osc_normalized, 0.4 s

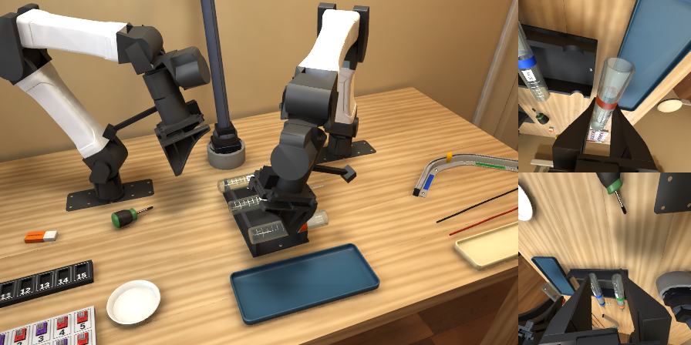R 173 -147 125, 25 24 -94, -96 -6 -27, 50. L 383 33 93, 1 -36 -93, 100 4 0, 29. Camera 895 -179 617, -77 23 -59, 29 96 -1

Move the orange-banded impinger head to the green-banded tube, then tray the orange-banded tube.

[0.000, 0.000, 0.000, 0.000, 0.000, 0.000, -0.33, 0.358, 0.064, -0.205, 0.012, 0.019, -0.038, 0.48]
